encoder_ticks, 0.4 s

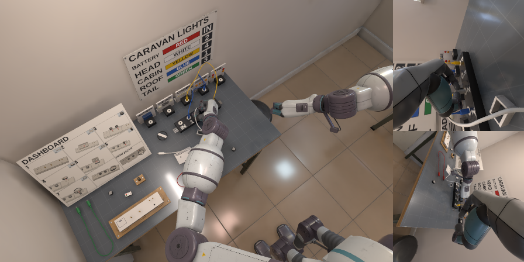R joints 100 59 -93 136 33 -57 15, 606 -125 989, 52 -24 -82, 42 91 0, 8, tips 24 38 133, 26 79 135, 9 55 93. L joints 70 41 -65 97 16 -42 -9, 854 149 849, 68 34 -65, -47 88 -2, 0, tips 21 -43 134, 28 -67 137, 9 -56 78. Torso joints 482. Base. Camera 366 462 1911, 34 -22 -92, -53 -85 0
3191,2723,993,3593,2422,1402,2218,8,24,38,133,26,79,135,9,55,93,2846,2509,1310,3146,2228,1573,1941,0,21,-43,134,28,-67,137,9,-56,78,482,0,0,2048

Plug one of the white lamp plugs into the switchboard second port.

3192,2722,994,3592,2424,1402,2217,8,24,38,133,26,79,135,9,55,93,2844,2506,1308,3138,2227,1576,1940,0,27,-65,121,32,-46,122,9,-56,78,481,0,0,2048
